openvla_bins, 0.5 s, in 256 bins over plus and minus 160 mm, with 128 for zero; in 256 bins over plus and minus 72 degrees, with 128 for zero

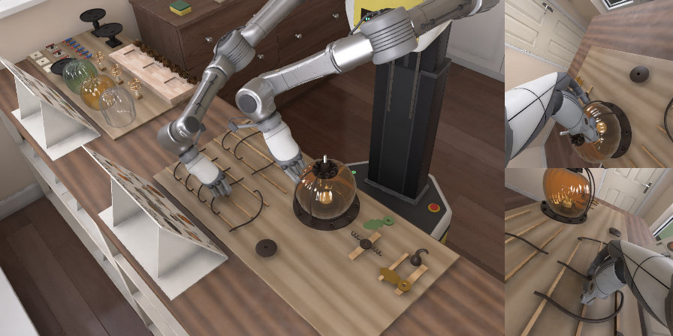R -92 66 1547, 29 57 77, 62 50 -61, 7, tips 17 34 122, 19 68 124, 7 47 80, -11 43 71. L 104 11 1323, 33 50 80, -42 -68 60, 20, tips 16 -26 122, 17 -76 123, 7 -47 78, -10 -43 70. Base. Camera 1903, -10 -72 -69

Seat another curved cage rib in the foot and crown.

128 128 128 128 128 128 19 128 128 128 128 128 128 128 128 128 128 128 128 94 113 107 161 146 173 64 128 128 128 128 128 128 128 128 129 128 128 128 128 128 128
